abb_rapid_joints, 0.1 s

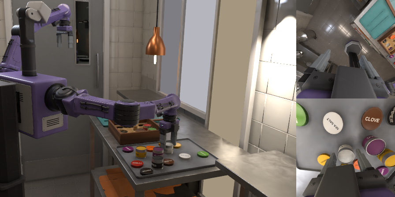R joints 114 90 62 97 57 104 -104, 433 -528 45, 0 0 -100, -98 20 0, 64. L joints 160 5 -4 51 51 -141 48, 499 309 472, 0 0 -100, 0 -100 0, 94. Torso joints 765. Base. Camera -670 -1158 561, 80 55 -22, 57 -82 4
T_ROB_R: MoveAbsJ [114.1,90.4,61.8,96.8,56.6,104.0,-104.3], vmax, fine, tool0;
T_ROB_R: g_MoveTo 63.8;
T_ROB_L: MoveAbsJ [160.4,4.6,-4.5,50.7,51.5,-140.7,47.7], vmax, fine, tool0;
T_ROB_L: g_MoveTo 94.0;
Set_torso [765.1];
Set_base [0.0,0.0,0.0];

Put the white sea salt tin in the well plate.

T_ROB_R: MoveAbsJ [114.1,90.4,61.8,96.7,56.9,103.8,-104.4], vmax, fine, tool0;
Set_base [0.1,0.0,0.0];
